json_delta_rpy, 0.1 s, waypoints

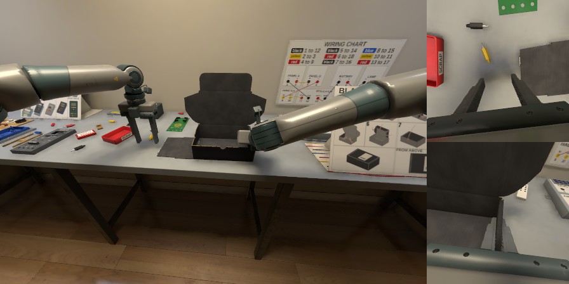R 693 -158 31, 83 -6 -55, -7 -100 0, 9. L 682 292 35, 0 0 -100, -5 -100 0, 68. Base. Head 0 32. Camera 145 0 363, 85 0 -53, 0 -100 0

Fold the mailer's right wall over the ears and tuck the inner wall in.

{"right": {"position": {"x": 0.0, "y": -0.3, "z": -0.6}, "rotation": {"roll": 0.0, "pitch": -0.3, "yaw": -0.1}, "grip": 0.13}, "left": {"position": {"x": -0.2, "y": 0.4, "z": -0.5}, "rotation": {"roll": 0.2, "pitch": 0.0, "yaw": -0.1}}, "base": {"forward": 0.2, "left": -0.4, "turn_left": 0.0}, "head": {"pan": 0.3, "tilt": 0.0}}
